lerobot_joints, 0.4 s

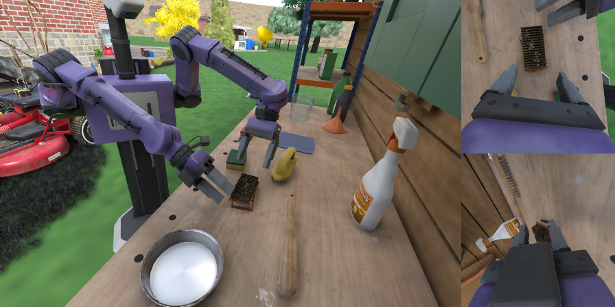R joints 127 -15 37 69 137 7 -69, 650 181 936, 60 57 -56, -45 -33 -83, 44. L joints 144 -12 -37 93 92 -86 90, 574 310 966, 32 -43 -84, -86 -50 -7, 80. Torso joints 623. Camera 1023 15 1293, -78 38 -50, 41 91 5
{"right_j1.pos": 127.2, "right_j2.pos": -15.3, "right_j3.pos": 36.9, "right_j4.pos": 68.6, "right_j5.pos": 137.0, "right_j6.pos": 7.1, "right_j7.pos": -68.8, "right_grip.pos": 47, "left_j1.pos": 143.5, "left_j2.pos": -12.1, "left_j3.pos": -37.4, "left_j4.pos": 92.9, "left_j5.pos": 92.1, "left_j6.pos": -86.0, "left_j7.pos": 89.7, "left_grip.pos": 85, "t1.pos": 623.3}

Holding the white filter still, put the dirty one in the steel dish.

{"right_j1.pos": 127.3, "right_j2.pos": -15.4, "right_j3.pos": 36.9, "right_j4.pos": 68.6, "right_j5.pos": 137.0, "right_j6.pos": 7.2, "right_j7.pos": -68.7, "right_grip.pos": 47, "left_j1.pos": 143.5, "left_j2.pos": -12.0, "left_j3.pos": -33.1, "left_j4.pos": 93.0, "left_j5.pos": 91.8, "left_j6.pos": -76.3, "left_j7.pos": 100.3, "left_grip.pos": 85, "t1.pos": 622.9}
